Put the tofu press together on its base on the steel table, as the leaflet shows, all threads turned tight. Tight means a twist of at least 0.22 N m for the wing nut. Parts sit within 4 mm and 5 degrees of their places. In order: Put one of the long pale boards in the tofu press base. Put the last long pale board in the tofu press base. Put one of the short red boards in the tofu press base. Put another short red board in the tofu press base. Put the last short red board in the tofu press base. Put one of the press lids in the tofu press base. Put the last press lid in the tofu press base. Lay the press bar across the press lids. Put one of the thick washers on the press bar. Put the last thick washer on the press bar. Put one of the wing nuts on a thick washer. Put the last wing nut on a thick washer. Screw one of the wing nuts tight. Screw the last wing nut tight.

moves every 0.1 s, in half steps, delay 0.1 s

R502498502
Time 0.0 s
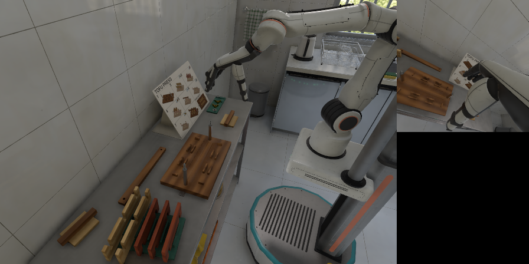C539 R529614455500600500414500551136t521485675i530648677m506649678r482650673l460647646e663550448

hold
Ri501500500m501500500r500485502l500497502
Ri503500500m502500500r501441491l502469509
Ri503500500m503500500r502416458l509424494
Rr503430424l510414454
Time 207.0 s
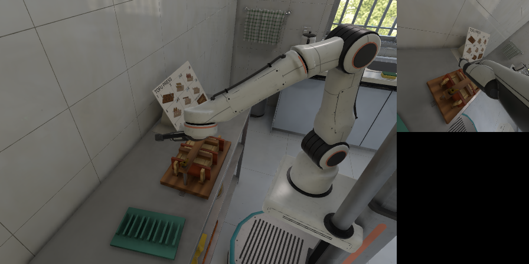C539 R492652401500600500485500599008t580630619i527658672m505660676r477668665l443660633e595550394

Rt462453490i501453495m504463442r504442432l516431440
Rt477472494m501493476r501488461l510480458
Rt489491497i501494498m500498493r501498490l504499483
Rt497498499i500496499r500501493l501501494
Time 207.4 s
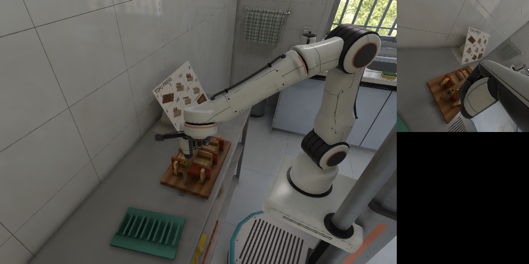C539 R492652401500600500486500599000t534565616i524572678m509562609r486556601l467554591e595550394

R502508502t498499498m500500498
R500522502500498502500
R502530500
R502528500t500500499
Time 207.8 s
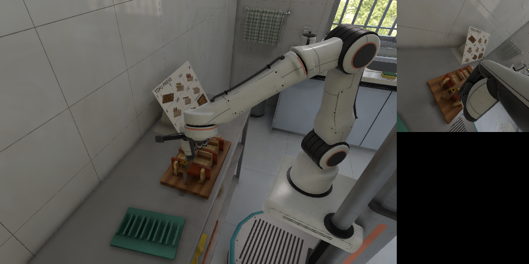C539 R492654401500600500485500599000t530563615i524568677m509562606r486557594l468555585e594550394

R490518492
R472508481
R459502489
R453502511
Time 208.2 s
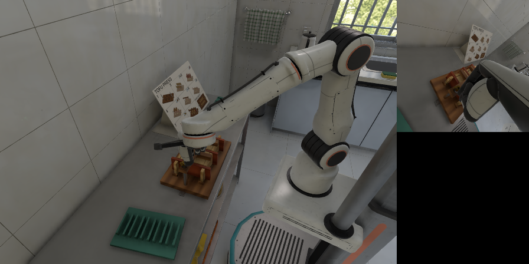C539 R489659399500600500485499599000t530563614i524568677m509562606r486557594l468555585e590551392

R466500533498500500500i500499500
R487498549
R516498550i499503501
R538498540
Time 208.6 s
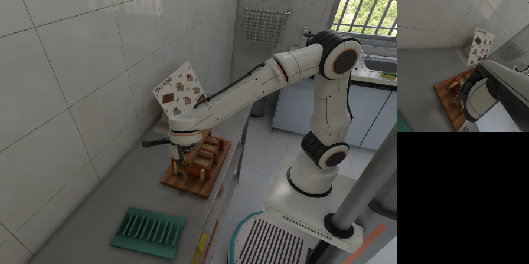C539 R482659404500600500485500599000t530563614i525564676m509562606r486557594l468555585e584553392

R551498513i499505502
R553498488
R536498465
R515500452
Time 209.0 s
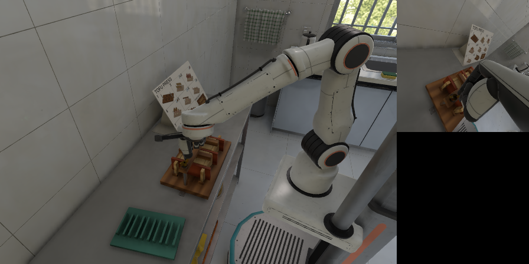C539 R490659408499600500485500599000t530563614i524569677m509562606r486557594l468555585e593551394

R487500454
R463500466
R451500491i500499500
R448500518
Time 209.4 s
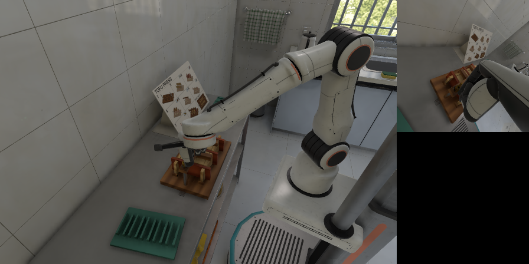C539 R489659399499600500485499599000t530563614i524568677m509562606r486557594l468555585e589552392

R467500541
R492498554i500503501
R521498549i500502501
R543498535
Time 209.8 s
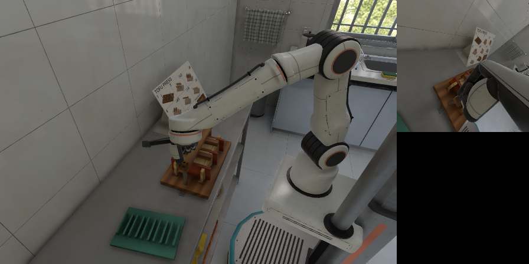C539 R482659405500600500485500599000t530563614i525566676m509562606r486557594l468555585e584553392

R552498506i499503501
R551498480i499503501
R531500461
R507500452
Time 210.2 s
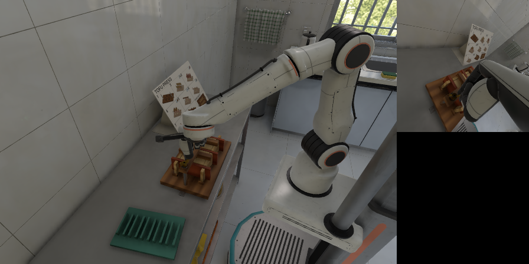C539 R491659407499600500485500599000t530563614i524570678m509562606r486557594l468555585e593551394

R480500457i500498499
R460500471i500496499
R449500498
R450500526i500497499
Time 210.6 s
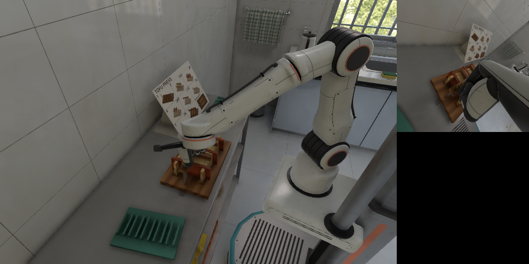C539 R489659398500600500485499599000t530563614i524569677m509562606r486557594l468555585e589552392

R472500546i500499500
R500498555i499502501
R527498546i499503501
R546498528i499504501
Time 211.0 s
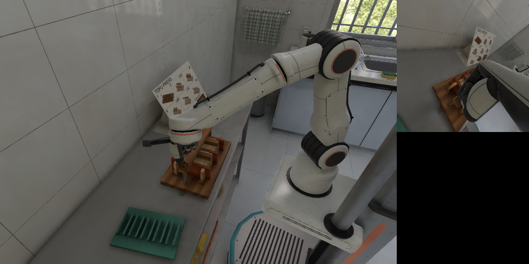C539 R482660406500600500485500599000t530563614i525565676m509562606r486557594l468555585e585553393

R551498501
R548500475i500502501
R526500456i500501500
R503500451i500499500
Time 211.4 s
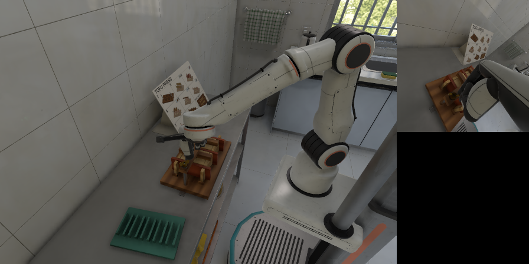C539 R491660406499600500485500599000t530563614i524570677m509562606r486557594l468555585e593551394

R474500460i500499500
R455500478i501493498
R446498504i500496499
R455500531
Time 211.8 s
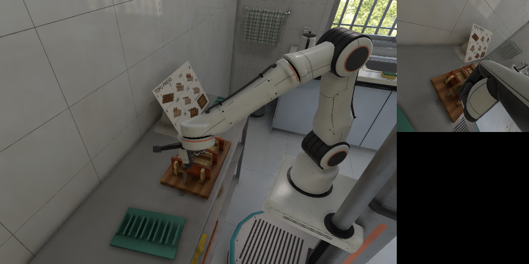C539 R488660398500600501485499599000t530563614i524568677m509562606r486557594l468555585e588552391

R479500549
R506498554i499504501
R533498543
R551498523
